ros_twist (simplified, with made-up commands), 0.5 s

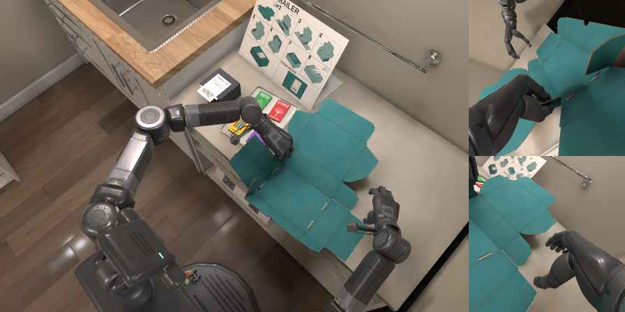R 672 -186 856, 16 27 -95, 84 47 27, 75, tips 15 2 124, 21 92 125, 4 92 125, -13 92 122, -27 90 109. L 603 146 842, 17 -3 -98, -8 100 -4, 0, tips 16 -38 124, 20 -51 125, 5 -53 124, -12 -53 121, -27 -50 109. Base. Camera 177 -246 1979, 24 39 -89, 75 -66 -9

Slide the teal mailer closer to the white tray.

right_twist: {linear: {x: 0.016, y: 0.006, z: -0.080}, angular: {x: -0.02, y: -0.43, z: -0.12}}
right_gripper: {position: 0.075}
right_thumb: {thumb_x: 0.000, thumb_y: 0.000, thumb_z: 0.000}
right_index: {index_x: 0.000, index_y: 0.000, index_z: 0.000}
right_middle: {middle_x: 0.000, middle_y: 0.000, middle_z: 0.000}
right_ring: {ring_x: 0.000, ring_y: 0.000, ring_z: 0.000}
right_little: {little_x: 0.000, little_y: 0.000, little_z: 0.000}
left_twist: {linear: {x: 0.000, y: 0.000, z: 0.000}, angular: {x: 0.00, y: 0.00, z: 0.00}}
left_gripper: {position: 0.000}
left_thumb: {thumb_x: 0.003, thumb_y: 0.001, thumb_z: 0.002}
left_index: {index_x: 0.000, index_y: 0.000, index_z: 0.000}
left_middle: {middle_x: 0.000, middle_y: 0.000, middle_z: 0.000}
left_ring: {ring_x: 0.000, ring_y: 0.000, ring_z: 0.000}
left_little: {little_x: 0.000, little_y: 0.000, little_z: 0.000}
cmd_vel: {linear: {x: 0.000, y: 0.000}, angular: {z: 0.000}}
